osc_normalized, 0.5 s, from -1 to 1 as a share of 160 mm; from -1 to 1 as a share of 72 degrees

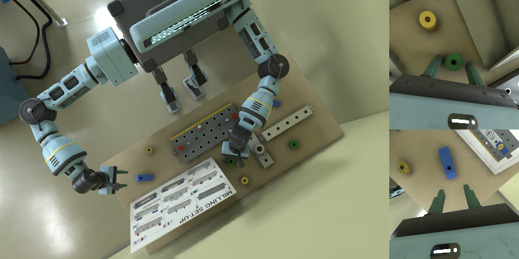R 443 -489 49, 23 36 -91, 84 -54 0, 46. L 620 -44 20, 35 -29 -89, -64 -77 -1, 58. Base. Camera 558 -179 1199, -12 6 -99, 52 86 -2

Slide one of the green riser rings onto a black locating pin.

[0.000, 0.000, 0.000, 0.000, 0.000, 0.000, 0.17, 0.000, -0.001, -0.002, 0.000, 0.000, 0.000, 0.68, 0.000, 0.000, 0.000]
